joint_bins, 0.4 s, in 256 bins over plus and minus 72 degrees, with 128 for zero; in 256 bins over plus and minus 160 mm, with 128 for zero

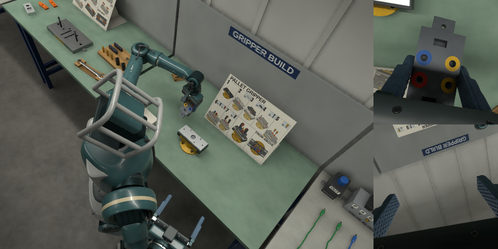R joints 12 46 77 144 -51 89 14, 217 -276 423, 67 74 -7, -73 67 8, 110. L joints 105 71 -105 113 -87 89 -109, 403 340 145, -1 3 -100, -49 87 3, 58. Torso joints 462. Base. Camera 78 -508 1253, 21 54 -82, 97 -20 11

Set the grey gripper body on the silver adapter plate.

128 127 128 128 128 128 128 255 128 109 129 138 133 139 113 105 129 128 128 128
